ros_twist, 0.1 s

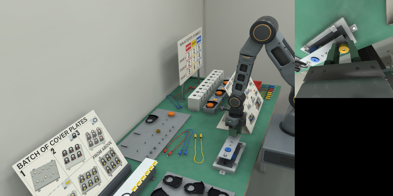R 331 1 90, 0 0 -100, -38 -93 0, 30. Base. Camera 70 1154 878, 49 -75 -44, -86 -50 -11

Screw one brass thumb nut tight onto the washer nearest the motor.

twist: {linear: {x: 0.000, y: 0.000, z: 0.000}, angular: {x: 0.00, y: 0.00, z: 0.00}}
gripper: {position: 0.000}
cmd_vel: {linear: {x: 0.000, y: 0.000}, angular: {z: 0.00}}
